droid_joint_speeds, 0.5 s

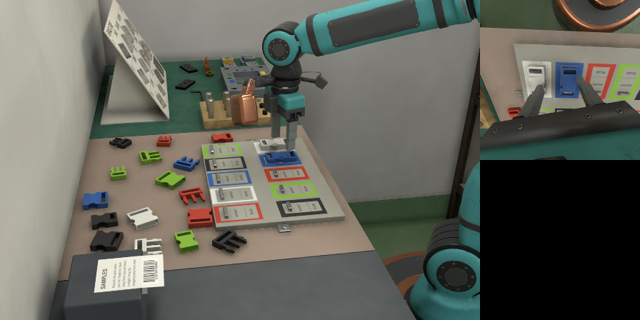R joints 37 -15 125 0 70 -47, 401 -252 57, 0 0 -100, -18 98 0, 64. Camera 756 857 614, -20 -86 -47, -97 23 -1

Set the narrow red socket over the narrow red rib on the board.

[0.08, 0.35, -0.33, -0.01, -0.03, -1.59, 0.42]
